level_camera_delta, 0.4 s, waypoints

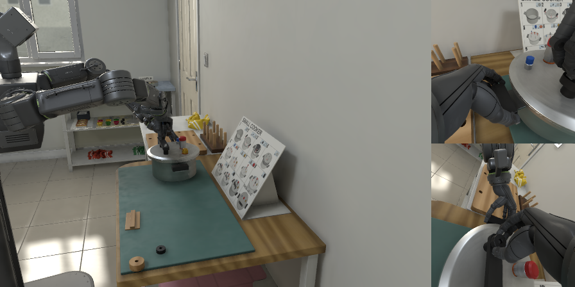R -228 458 1403, 0 100 -2, 15 2 99, 19, tips 11 22 104, 20 54 105, 5 53 105, -8 34 51, -18 33 46. L -214 532 1492, 18 77 -62, -96 0 -27, 60, tips 13 -3 105, 18 -76 105, 3 -76 105, -11 -76 102, -23 -77 91. Base. Camera 624, 0 33 94, 100 0 0

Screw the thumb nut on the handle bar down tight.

R500500500502601499487t500500500i500499500m500500499r500500499l500500500 L500500501500500500486t500494500i500503501m500502500r501500500l499500500 B500500500
